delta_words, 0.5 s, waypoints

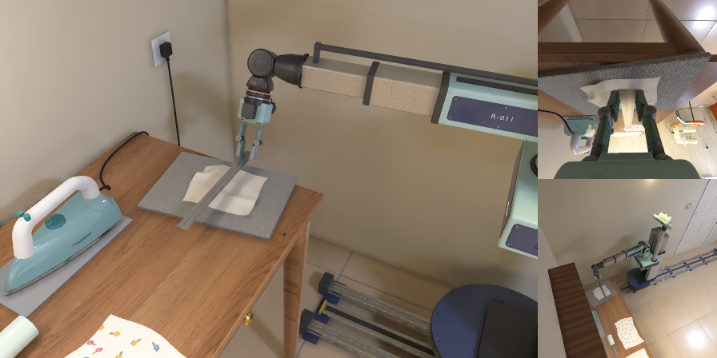R -56 711 992, -20 88 -43, 90 0 -43, 25. Base. Camera 778, 0 63 78, 100 0 0

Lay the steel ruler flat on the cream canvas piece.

R left 16 down 38 away 46 ccw 6 close 16
